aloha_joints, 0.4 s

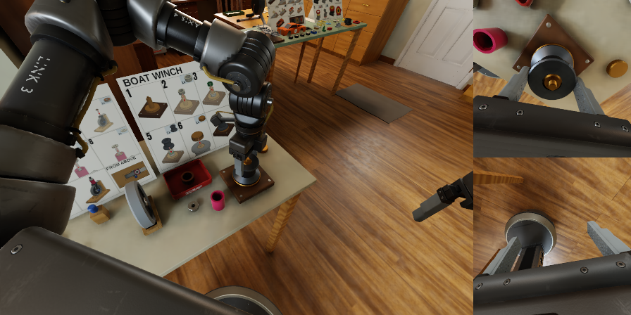R joints 127 52 -107 134 -84 25 170, 392 -324 939, 0 0 -100, 0 -100 0, 110. L joints 118 14 -116 111 -63 19 82, 476 106 870, 0 0 -100, 97 -24 0, 72. Torso joints 594. Base. Head 18 48. Camera 125 24 1288, 64 21 -74, 31 -95 0
[2.053, 0.236, -2.021, 1.933, -1.099, 0.324, 1.424, 0.65, 2.220, 0.902, -1.868, 2.333, -1.461, 0.437, 2.966, 1.00, 0.594, 0.000, 0.000, 0.000, 0.314, 0.838]

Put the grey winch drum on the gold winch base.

[2.051, 0.238, -2.022, 1.935, -1.099, 0.321, 1.423, 0.82, 2.220, 0.902, -1.869, 2.333, -1.461, 0.437, 2.966, 1.00, 0.594, 0.000, 0.000, 0.000, 0.312, 0.838]
